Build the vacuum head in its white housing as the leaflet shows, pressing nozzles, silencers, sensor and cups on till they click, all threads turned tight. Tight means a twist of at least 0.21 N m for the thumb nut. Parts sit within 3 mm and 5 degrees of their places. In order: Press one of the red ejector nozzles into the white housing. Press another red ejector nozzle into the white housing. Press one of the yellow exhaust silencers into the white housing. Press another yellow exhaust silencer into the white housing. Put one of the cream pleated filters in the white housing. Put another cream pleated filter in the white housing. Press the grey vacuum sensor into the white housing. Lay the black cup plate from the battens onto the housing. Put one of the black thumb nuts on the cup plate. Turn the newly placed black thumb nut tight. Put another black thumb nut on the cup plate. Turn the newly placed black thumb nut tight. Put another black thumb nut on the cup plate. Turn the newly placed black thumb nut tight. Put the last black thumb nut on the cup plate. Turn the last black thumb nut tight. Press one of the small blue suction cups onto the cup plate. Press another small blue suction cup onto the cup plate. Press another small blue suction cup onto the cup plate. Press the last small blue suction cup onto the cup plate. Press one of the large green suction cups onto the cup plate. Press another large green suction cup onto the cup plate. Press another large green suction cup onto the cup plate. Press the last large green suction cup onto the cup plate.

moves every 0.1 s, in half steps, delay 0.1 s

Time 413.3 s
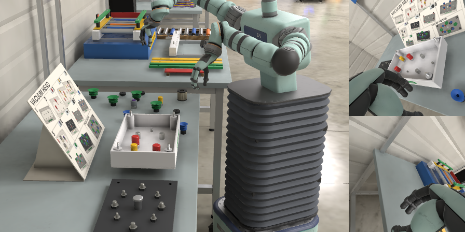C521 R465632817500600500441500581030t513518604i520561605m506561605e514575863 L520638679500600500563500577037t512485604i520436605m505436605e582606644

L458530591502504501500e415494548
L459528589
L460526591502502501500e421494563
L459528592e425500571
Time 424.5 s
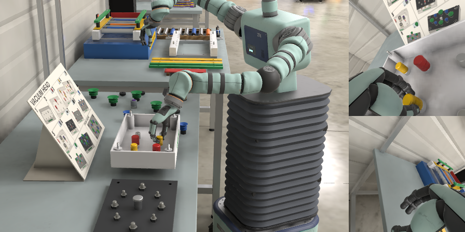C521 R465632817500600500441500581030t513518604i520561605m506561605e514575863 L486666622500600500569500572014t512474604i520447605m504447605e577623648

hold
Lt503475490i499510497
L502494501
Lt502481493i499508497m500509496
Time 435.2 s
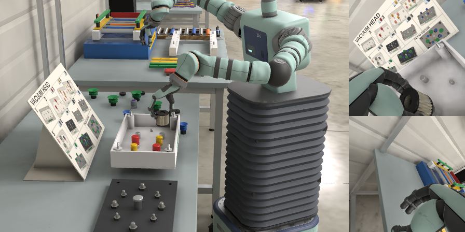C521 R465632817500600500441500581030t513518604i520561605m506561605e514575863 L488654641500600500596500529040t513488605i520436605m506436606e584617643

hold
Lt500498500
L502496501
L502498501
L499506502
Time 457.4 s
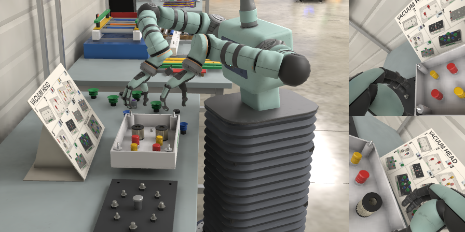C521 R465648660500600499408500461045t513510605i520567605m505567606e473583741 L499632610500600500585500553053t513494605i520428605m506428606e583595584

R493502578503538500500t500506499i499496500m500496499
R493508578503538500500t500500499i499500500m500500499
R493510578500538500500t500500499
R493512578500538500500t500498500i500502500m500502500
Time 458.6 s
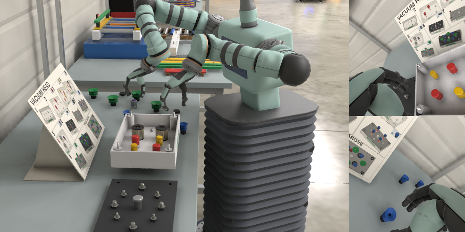C521 R459657709500600500410500544043t513511604i520567606m505567605e469581765 L499632610500600500585500553053t513494605i520428605m506428606e584595584

R491516577501538498500
R493516578500540500500 L503498502
R494514576502538501500
R494514576503538500500
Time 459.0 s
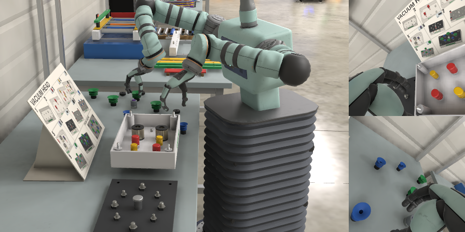C521 R457660726499600500427500568043t513511604i520567606m505567605e468583775 L499632610500600500585500553053t513494605i520428605m506428606e584595584

R493514575501538498500
R493514575500536500500
R494514571502534501500
R494510561502530501500
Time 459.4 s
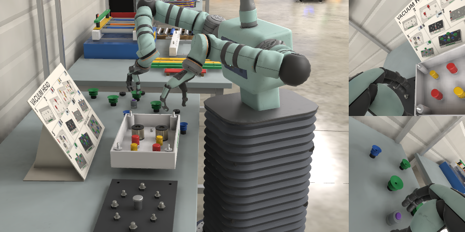C521 R455664742500600500448500586043t513511604i520567606m505567605e470585786 L499632610500600500585500553053t513494605i520428605m506428606e584595584

R497506543500522500500
R499504527500514500500
R500500513
hold
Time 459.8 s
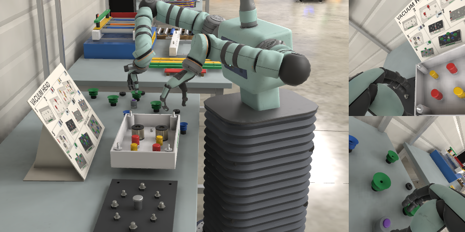C521 R455666748500600500459500591043t513511604i520567606m505567605e471586791 L499632610500600500585500553053t513494605i520428605m506428606e584595584

hold
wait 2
R503498500
hold
hold
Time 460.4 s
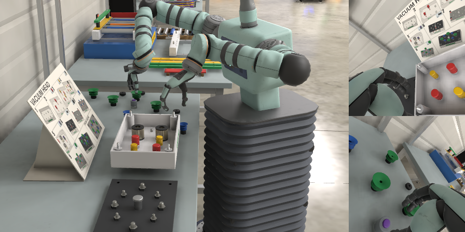C521 R455666748500600500459500591043t513511604i520567606m505567605e471586790 L499632610500600500585500553053t513494605i520428605m506428606e584595584

hold
R502510501
R500524500t500503500i500497500m500498500
R500544500t500509500i500491500m500492500
R498556499t500504500i500498500m500498500e487548487
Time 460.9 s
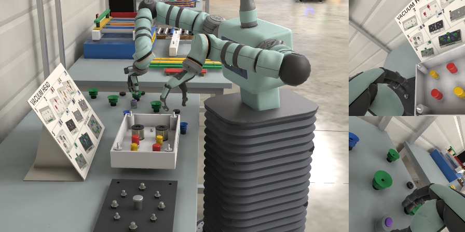C521 R455670748500600500459500591041t513512604i520566606m505566605e469590789 L499632610500600500585500553053t513494605i520428605m506428606e584595584

R500548500t501517496i500492498m500492498
R502532501t500502500i500496500m500497500
R503514502t500502500i500495500m500496500
Ri500501500m500501501
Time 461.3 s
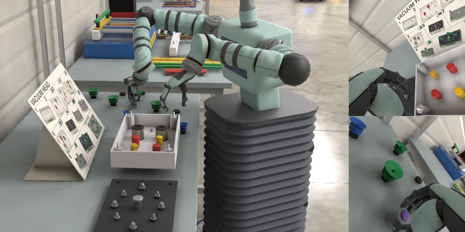C521 R454679748500600500459500591024t513522603i520559605m505559604e468596788 L499632610500600500585500553053t513494605i520428605m506428606e584595584

Rt501516496i499493498m500493498
R500498500t503530488i498486496m499487495
Rt505537481i498480493m499481491
Rt504534482i498480493
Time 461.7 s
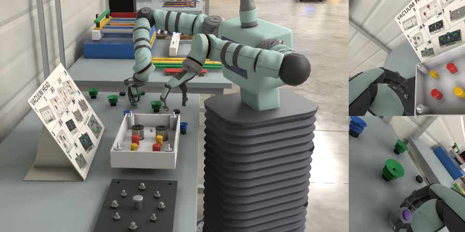C521 R454680748500600500459500591020t513525603i519558605m505558604e468596788 L499632610500600500585500553053t513494605i520428605m506428606e584595584

R503496500t504533484i498479493m500482492 L503496500
R505494491t503529486i497481494m501483493 L506496492
R507488478500498500500t503525489i497485495m501486494 L510496480
R513478457500494500500t502520493i498489497m500490497 L514496468500490500500
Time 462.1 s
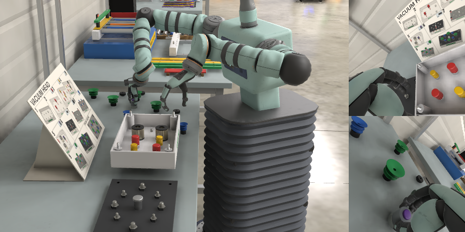C521 R455679746500600500458500591019t513525604i520557605m505557604e468596785 L500632608500600500585500553053t513494605i520428605m506428606e586594584

R519470439500490500500t501513496i499492498m499493498 L519498462500480500500
R521464423500486500500t501509498i499494499m500495499 L518498463500472500500
R524460413500484500500t500506498i499496499m500496499 L515496471500466500500
R527460410498482499500t500505499i499497499m500497499 L511496476500464500500
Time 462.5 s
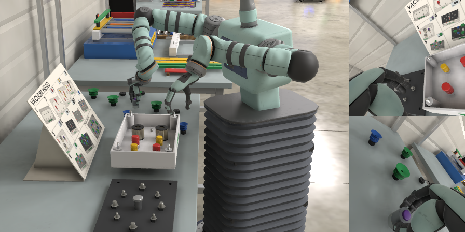C521 R459673731500600500451499587021t513523604i520557605m505557605e466592772 L503632600500600500575500566053t513494605i520428605m506428606e589593585

R524460410498482499500t501506499i499496499m500497499 L511498479500464500500
R523460411500482500500t501511497i499494498m500495498 L510496480497464500500
R526460411500482500500t502518495i499491498m500492498 L510496480497464500500
R526460411498480499500t502520493i499490497m500491497e516488427 L510496480500464500500
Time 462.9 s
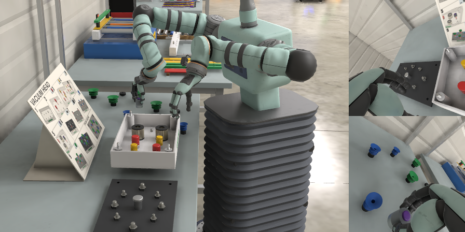C521 R464665711500600501439499579021t513523604i520557605m505557605e468587754 L505632595500600500554500584053t513494605i520428605m506428606e587592585

R526460411497480500500t502521493m500491497 L511496479500466500500
R524460413497482500500t502519493 L511496483498468499500
R524458413500482500500t502517495m500492497 L508496486500472500500
R526458411500480500500t501516495i499492498 L506496489500480500500
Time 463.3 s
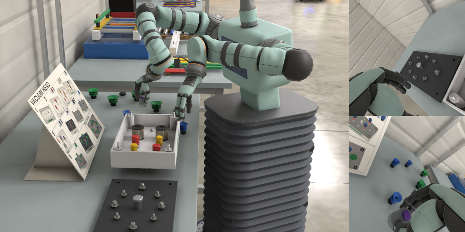C521 R469656691500600501429500570020t513524604i520557605m505557605e474583738 L507632590500600500530500595053t513494605i520428605m506428606e584592585

R526460411497482500500t501514496m500493498 L505496494498488499500
R526462411497482500500t501512497i499493499m500494498e539496436
R524468413497482500500t501511497i499494499m500495498
R521482423497484500500t501510497m500496498
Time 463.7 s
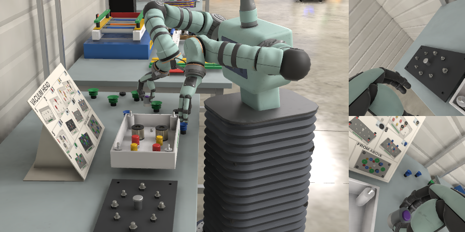C521 R475648670500600501420500559021t513523604i520557605m505557605e483581723 L508632588500600500523500597053t513494605i520428605m506428606e583591585

R518496438499486502500t501508498i499496499m500497499
R512508461499490502500t501507498
R505516481497492500500t501509498i499495499m500496499
R502526494497494500500t501511497i499494498m500495498
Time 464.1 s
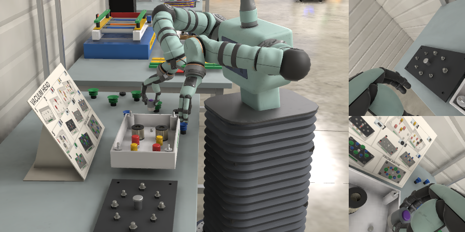C521 R478649658500600501415500552022t513523604i520557605m505557605e489583716 L508632588500600500523500597053t513494605i520428605m506428606e583591585

R501532498499494502500t501513496i499493498m500494498
R502528501500494500500
R502522501498494499500t501516495i499492498m500493498
R502512504t502517495i499491498
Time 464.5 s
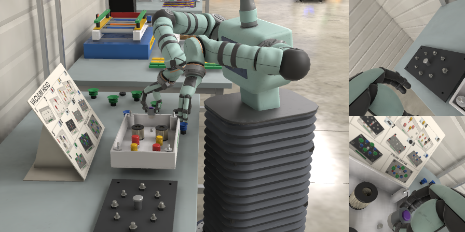C521 R479656657500600501412500548021t513523604i520557605m505557605e488588715 L508632588500600500523500597053t513494605i520428605m506428606e583591585

Rm500492497
hold
Rt502515495m499493497
Rt501514496i498493498m499494498
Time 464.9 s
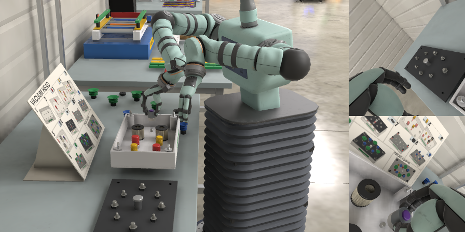C521 R479657657500600500412500547021t513524604i520557605m506557605e488588715 L508632588500600500523500597053t513494605i520428605m506428606e583591585

Rt501512496
Rt501512497m500495498
R499496504
Rt501514496m500494498
